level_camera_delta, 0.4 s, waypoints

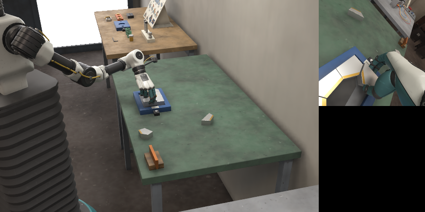R -81 863 1653, 0 100 0, 48 0 -88, 37, tips 16 19 124, 24 74 125, 7 69 125, -10 43 56, -22 42 51. Base. Camera 918, -2 48 88, 100 3 0

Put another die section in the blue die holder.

R499509501500500500485t502524494i499488497m499489496r500500500l500500500 B500500500
